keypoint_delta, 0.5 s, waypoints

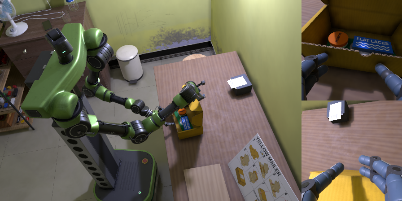R 90 1312 1095, 43 84 34, 30 22 -93, 26, tips 0 -22 145, 12 21 146, -12 21 147. L -116 1520 1082, 79 57 20, 25 0 -97, 84, tips 0 51 145, 12 -50 147, -12 -50 147. Base. Camera 2339, -12 77 63, 99 16 0

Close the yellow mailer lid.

R461534493502500496500498504t500500501i500501501m500501501 L504500500500500496498500505t500500500i500500500m500500500 B500500500
